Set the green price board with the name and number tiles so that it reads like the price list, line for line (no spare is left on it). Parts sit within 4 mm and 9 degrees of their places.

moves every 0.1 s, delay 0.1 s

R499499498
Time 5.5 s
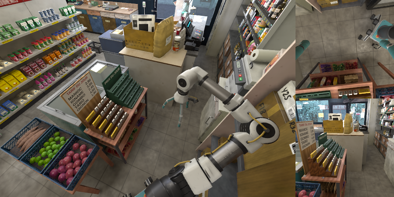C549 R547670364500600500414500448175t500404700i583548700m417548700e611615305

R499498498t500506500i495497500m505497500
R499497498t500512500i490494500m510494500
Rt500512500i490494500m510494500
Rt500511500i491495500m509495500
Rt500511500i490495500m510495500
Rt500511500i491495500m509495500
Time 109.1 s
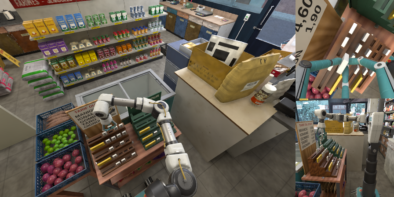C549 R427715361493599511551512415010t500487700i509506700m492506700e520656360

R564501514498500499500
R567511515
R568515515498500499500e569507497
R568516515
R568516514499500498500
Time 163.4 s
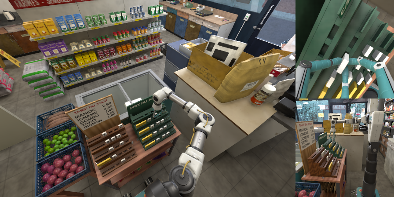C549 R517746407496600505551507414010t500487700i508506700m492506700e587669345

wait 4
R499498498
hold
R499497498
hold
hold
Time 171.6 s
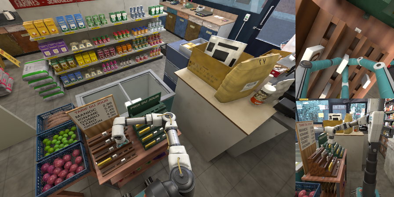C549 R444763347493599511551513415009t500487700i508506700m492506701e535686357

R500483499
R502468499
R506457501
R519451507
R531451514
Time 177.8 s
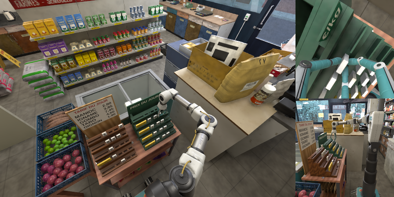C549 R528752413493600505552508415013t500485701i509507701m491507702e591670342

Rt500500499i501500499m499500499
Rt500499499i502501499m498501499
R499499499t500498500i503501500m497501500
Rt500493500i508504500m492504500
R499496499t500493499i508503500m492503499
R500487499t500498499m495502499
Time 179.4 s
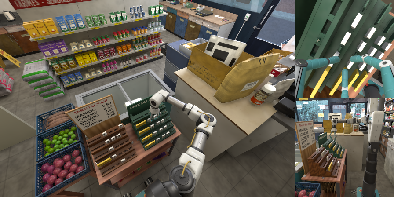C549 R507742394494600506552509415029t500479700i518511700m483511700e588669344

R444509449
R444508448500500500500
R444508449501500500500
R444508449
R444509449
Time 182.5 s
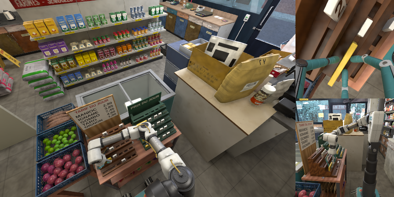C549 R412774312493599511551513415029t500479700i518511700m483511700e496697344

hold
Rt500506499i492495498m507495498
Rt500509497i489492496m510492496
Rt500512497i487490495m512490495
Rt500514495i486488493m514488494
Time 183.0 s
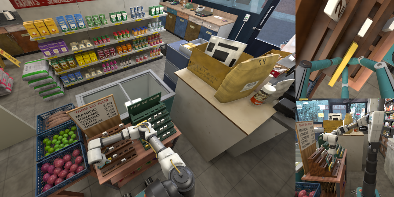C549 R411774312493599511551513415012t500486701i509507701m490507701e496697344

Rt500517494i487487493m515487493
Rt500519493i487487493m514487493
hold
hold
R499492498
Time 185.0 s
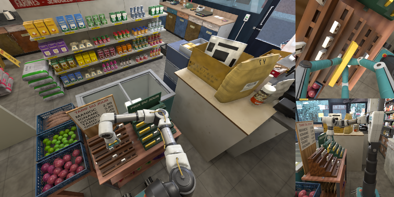C549 R437735341494599509551511415009t500487700i508506700m492506700e527676359

R543485556
R543486556
R543485556500500499500
R543485556
R543485556500500499500
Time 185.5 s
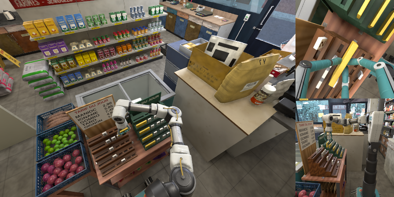C549 R452730361494600508551509414009t500487700i508506700m492506700e543673360

R543485556500500499500
R543486556
R542488555
R537495553500500499500
R531504549
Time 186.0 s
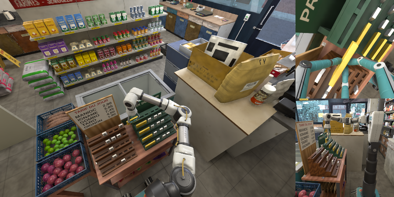C549 R470725386495600507551508414009t500487700i508506700m492506700e558668358

R521516537
R514525524
R507527512500500500500
R503523505
R500515501
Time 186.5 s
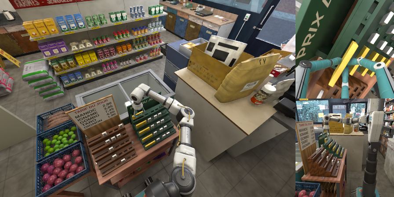C549 R477731398496600506551507415009t500487700i508506700m492506700e560670357

hold
hold
hold
hold
R500502498
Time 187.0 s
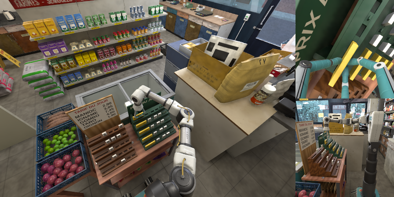C549 R477735399496600506551508414009t500487700i508506700m492506700e560672357

R500505498500501501500
R500506498
R500505498
R499504498
R499505498e501499500
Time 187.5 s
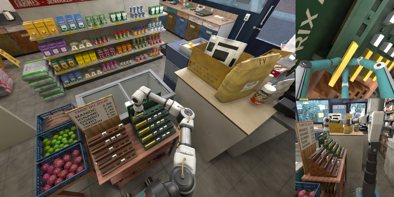C549 R477738399495600506550508414009t500487700i508506700m492506700e561673356

R499506498
R500506499
R500507499
R500507498
R500505498
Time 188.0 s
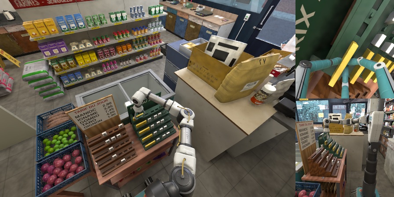C549 R477740399495600506550508414009t500487700i508506700m492506700e561673356

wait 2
Rt500502500i500499500m500499500
Rt500501500
Rt500500499i501500500m500500499
Rt500500499m500500499
Rt500499500i501500500m499500500
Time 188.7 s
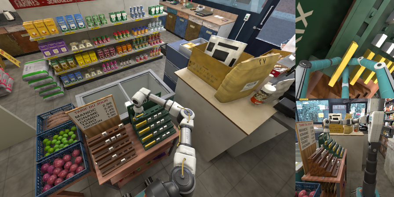C549 R477741399495600506550508414013t500485700i509507700m491507700e561673356

Rt500498500i502501500m498501500
Rt500495500i507503500m494503500
R499497499t500493499i509504499m492504499
R499489499t500496499m494502499
R498479498t500500499i503501500
R493467493t500502500
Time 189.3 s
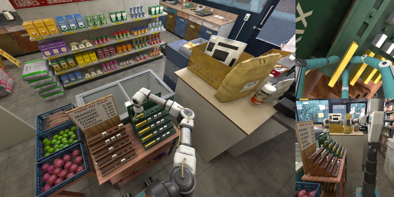C549 R477741399495600506550508414029t500478699i517511699m483511699e561673356

R486461487i500499500
R473464476501500500500
R461474467502499500500
R450483462
R445491461502500501500
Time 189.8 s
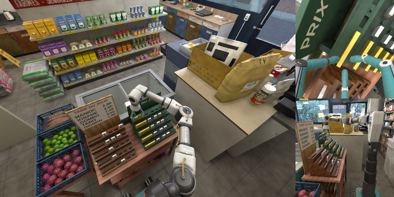C549 R470729393495600507551509414028t500479699i518510699m482511699e557669358

R441496464502500501500
R441500467502500501500
R445509471502500501500
R453518476502500501500
R467527483
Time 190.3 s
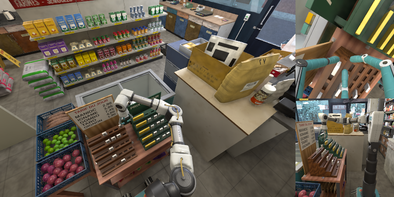C549 R448728380494599510551511415028t500479699i518510699m482511699e539669360

R481531489
R492530494
R497526496
R499517498
hold
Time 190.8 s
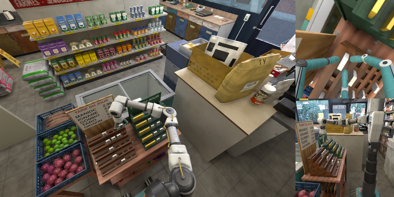C549 R440740376493599511551513415028t500479699i518510699m482511699e533676359

hold
hold
hold
Rt500510500i490495500m509495501
hold
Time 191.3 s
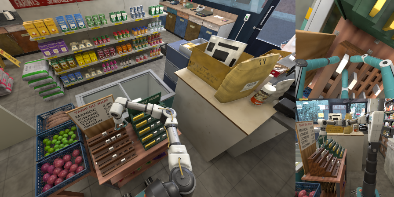C549 R440742376493599511551513415028t500480699i518510699m483510699e533676359

Rt500507500i492495500m508495500
Rt500506499i493495499m508494498
Rt500509498i490492498m511491497
Rt500512497i488490496m513490496
Rt500515496i487489495m513488495
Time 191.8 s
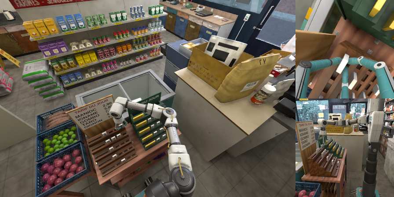C549 R440741376493599511551513415011t500486701i509506701m491506701e533676359

Rt500517494i487488493m513487493
Rt500519493
hold
hold
R500491498
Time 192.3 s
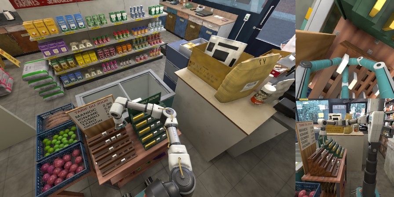C549 R440742376493599511551513415010t500487700i508506700m492506700e533676359

R500482498
R502467499
R508457501
R521452506
R536454513499500499500
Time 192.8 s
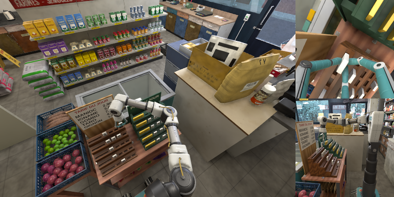C549 R442732377493599511551513415010t500487700i508506700m492506701e534673360

R550466522
R558478529498500499500
R561488533498500499500
R562492536
R563495536499500498500
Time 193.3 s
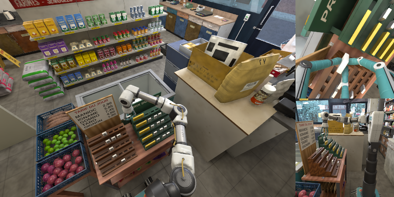C549 R464721388494599509551511414010t500487700i508506700m492506701e553667359

R563495536499500498500
R563497536
R561500536499500499500
R554510534499500499500
R545520531499500499500
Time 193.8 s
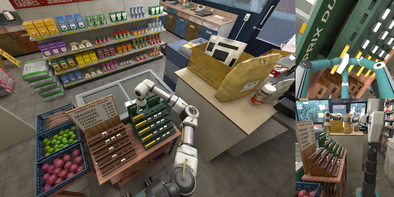C549 R486721402495600507551509414010t500487700i508506700m492506701e565666356

R530529523
R517533515
R507531507
R503526502
R501516500
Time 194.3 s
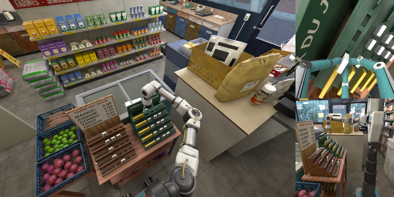C549 R496733410496600506551507414010t500487700i508506700m492506701e571669353

R500508498
hold
hold
hold
hold
R500502499500499501500
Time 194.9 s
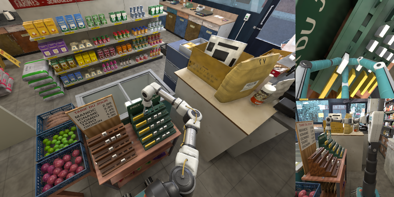C549 R496736410496600507551508414010t500487700i508506700m492506701e571670353

R500504499
R500505499
R500504499
R500504498
R500504498
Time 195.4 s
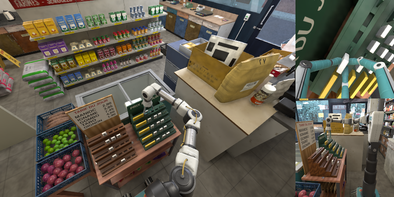C549 R496738410495600506552508415010t500487700i508506700m492506701e571671353

R500505498
R499506499
R499507499
R499507499
R500505498
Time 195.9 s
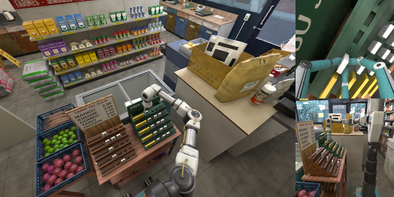C549 R496741410495600506552508415010t500487700i508506700m492506701e571672353

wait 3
Rt500502499i500499499m501499499
Rt500501500i500499500m500499500
Rt500499500i500499500m500499500
Ri501500500m499500500
Rt500499500
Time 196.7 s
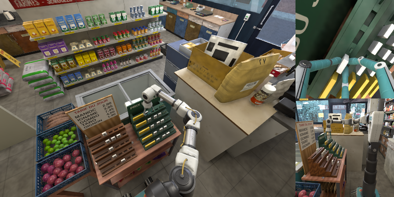C549 R496741410495600506552508415013t500485701i509507701m490507701e572673353

Rt500499500i502501500m498501500
Rt500495499i506503499m494503499
R499497499t500492499i509504499m491504499
R499488498t500496499i506502499m494503499
R498478497t500500499m497501500
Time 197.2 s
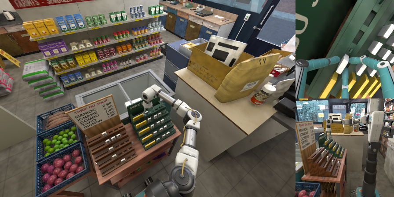C549 R496742410495600506552508415026t500479700i515510700m485510700e571673353

R492467492t500502500e497487503
R483462485m500499500
R470469472
R461481460
R453493453501500500500
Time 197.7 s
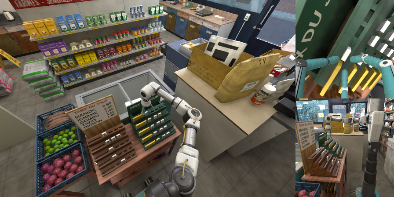C549 R490730405495600507552508415029t500479700i518510699m482510700e568668354

R448499452
R446503452501500501500
R445505453
R445506453
R445506453501500501500
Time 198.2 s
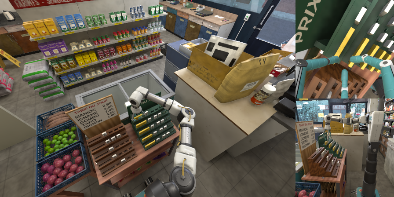C549 R472731389495600508552510415029t500479700i518510699m482510700e560670357

R444505452
R444505452
R444505452e453504504
R445506453501501500500
R445505453
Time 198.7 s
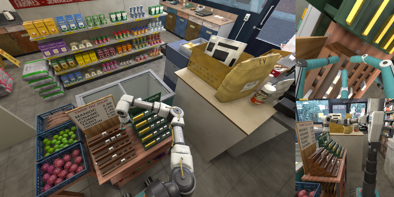C549 R450733371494599509552511415029t500479700i518510699m482510700e542673360

R444505454501500501500
R444506455501500501500
R443509458
R447516464501500501500
R453523471
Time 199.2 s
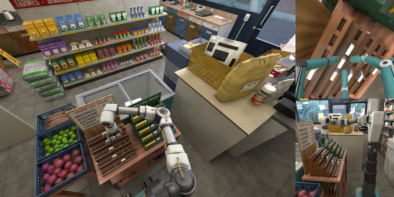C549 R427737352494599510551512415029t500479700i518510699m482510700e516675357

R467531480
R480534487
R491533493
R497527496
R499518498
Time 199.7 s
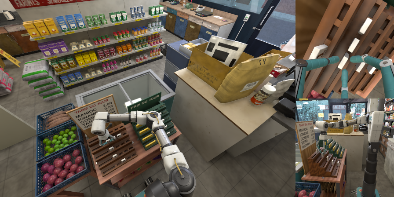C549 R417748346494599511551512415029t500479700i518510699m482510700e509680355

hold
hold
hold
hold
hold
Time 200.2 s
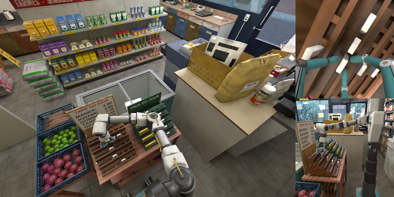C549 R416752346493599511551513415029t500479700i518510699m482510700e509683354

Rt500510500i491494500m510494500
hold
Ri492495500m508495500
Rt500507499i492495500m508495499
Rt500510497i488493498m511493497
Rt500513496i487492497m514491495
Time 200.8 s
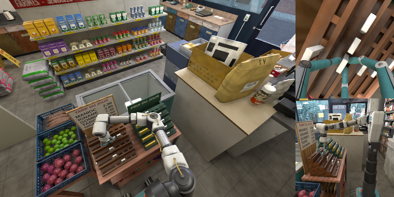C549 R416752346493599511551513415013t500486701i510507701m490507701e509683354

Rt500516494i486490494m515489493
Rt500518494i489489494
Rt500519493i492488495m512488494
hold
hold
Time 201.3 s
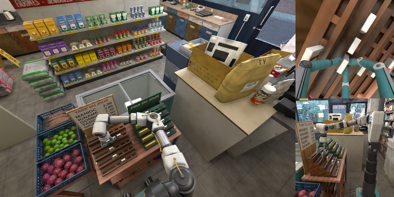C549 R416752346493599511551513415009t500487700i507507701m493507700e509683354

R500491498
R500482498
R501467496
R504455493
R511444489
